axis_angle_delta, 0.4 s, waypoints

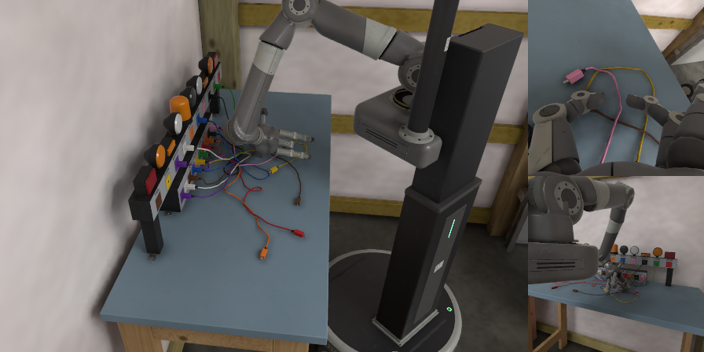R 434 214 878, 22 -75 -63, -89 -42 18, 31, tips 0 -28 158, 30 124 157, 0 26 160, -30 123 158. Base. Camera -620 1119 1778, 63 -50 -60, -62 -78 0

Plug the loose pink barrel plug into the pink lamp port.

position: 3.3 0.0 4.2; rotation: 0.07 -0.07 1.00 15.5; gripper: 2.2; thumb: 0.0 0.4 0.0; index: 0.0 0.0 0.0; middle: 0.0 -0.5 0.0; ring: 0.0 0.2 -0.2
base: 0.0 0.0 0.0
